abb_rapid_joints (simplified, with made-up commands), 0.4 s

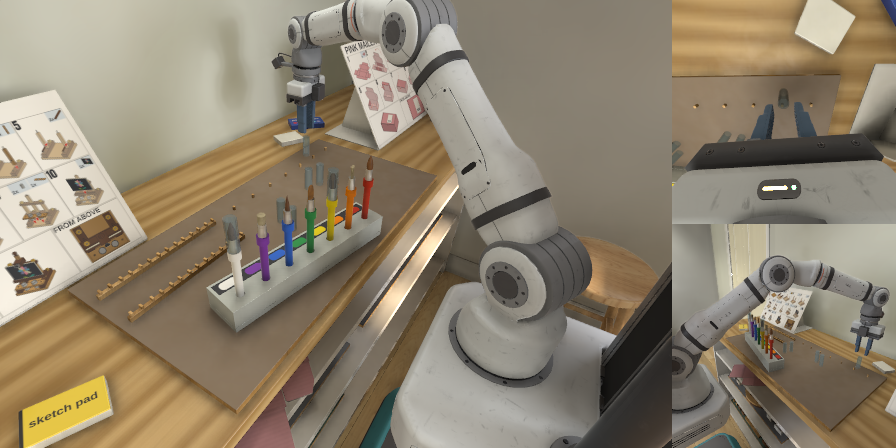R joints 28 45 61 0 73 -31, 658 -318 97, 0 0 -100, 5 -100 0, 29. Torso joints 345. Base. Camera 111 499 502, 38 -71 -59, -86 -50 5
MoveAbsJ [28.1,45.4,61.1,0.1,73.4,-31.0], v10, fine, tool0;
g_MoveTo 29.1;
Set_torso [344.6];
Set_base [0.0,0.0,0.0];

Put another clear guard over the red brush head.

MoveAbsJ [28.1,46.8,64.1,0.1,68.9,-31.0], v100, fine, tool0;
Set_base [0.1,0.0,0.0];
